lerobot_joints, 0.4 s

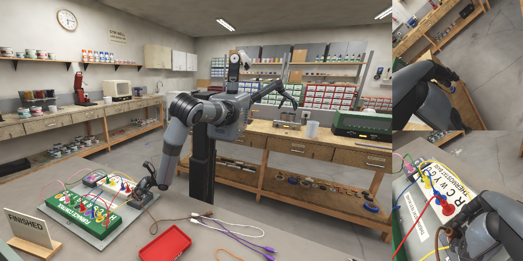R joints -34 110 -77 117 -126 28 103, -241 -495 62, -37 -66 -65, -65 69 -33, 3, tips 14 33 123, 25 61 125, 6 45 63, -14 43 56. L joints -30 64 65 106 86 -92 -12, 332 635 359, 0 0 -100, -100 0 0, 96, tips 17 13 122, 29 -106 123, 6 -107 125, -18 -107 121. Torso joints 757. Base. Camera 351 -993 634, -44 84 -32, 88 47 2
{"right_j1.pos": -34.2, "right_j2.pos": 110.2, "right_j3.pos": -77.2, "right_j4.pos": 116.8, "right_j5.pos": -126.1, "right_j6.pos": 27.5, "right_j7.pos": 103.2, "right_grip.pos": 4, "right_thumb_x.pos": 13.5, "right_thumb_y.pos": 33.1, "right_thumb_z.pos": 122.5, "right_index_x.pos": 24.8, "right_index_y.pos": 61.2, "right_index_z.pos": 124.7, "right_middle_x.pos": 5.6, "right_middle_y.pos": 45.0, "right_middle_z.pos": 63.3, "right_ring_x.pos": -13.6, "right_ring_y.pos": 43.0, "right_ring_z.pos": 56.1, "left_j1.pos": -30.1, "left_j2.pos": 64.4, "left_j3.pos": 65.3, "left_j4.pos": 106.3, "left_j5.pos": 86.2, "left_j6.pos": -91.5, "left_j7.pos": -12.5, "left_grip.pos": 100, "left_thumb_x.pos": 16.8, "left_thumb_y.pos": 12.6, "left_thumb_z.pos": 122.0, "left_index_x.pos": 29.1, "left_index_y.pos": -106.0, "left_index_z.pos": 123.5, "left_middle_x.pos": 5.6, "left_middle_y.pos": -106.9, "left_middle_z.pos": 124.6, "left_ring_x.pos": -18.0, "left_ring_y.pos": -107.0, "left_ring_z.pos": 121.0, "t1.pos": 756.9, "forward.pos": 0.0, "left.pos": 0.0, "turn_left.pos": 0.0}

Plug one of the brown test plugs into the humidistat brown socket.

{"right_j1.pos": -34.3, "right_j2.pos": 110.8, "right_j3.pos": -77.4, "right_j4.pos": 116.9, "right_j5.pos": -124.9, "right_j6.pos": 27.2, "right_j7.pos": 101.8, "right_grip.pos": 6, "right_thumb_x.pos": 15.5, "right_thumb_y.pos": 30.6, "right_thumb_z.pos": 123.5, "right_index_x.pos": 24.8, "right_index_y.pos": 62.8, "right_index_z.pos": 124.8, "right_middle_x.pos": 5.6, "right_middle_y.pos": 42.7, "right_middle_z.pos": 70.9, "right_ring_x.pos": -13.6, "right_ring_y.pos": 42.0, "right_ring_z.pos": 61.1, "left_j1.pos": -30.1, "left_j2.pos": 64.4, "left_j3.pos": 65.3, "left_j4.pos": 106.3, "left_j5.pos": 86.2, "left_j6.pos": -91.5, "left_j7.pos": -12.5, "left_grip.pos": 100, "left_thumb_x.pos": 16.8, "left_thumb_y.pos": 12.6, "left_thumb_z.pos": 122.0, "left_index_x.pos": 29.1, "left_index_y.pos": -106.0, "left_index_z.pos": 123.5, "left_middle_x.pos": 5.6, "left_middle_y.pos": -106.9, "left_middle_z.pos": 124.6, "left_ring_x.pos": -18.0, "left_ring_y.pos": -107.0, "left_ring_z.pos": 121.0, "t1.pos": 757.0, "forward.pos": 0.0, "left.pos": 0.0, "turn_left.pos": 0.0}
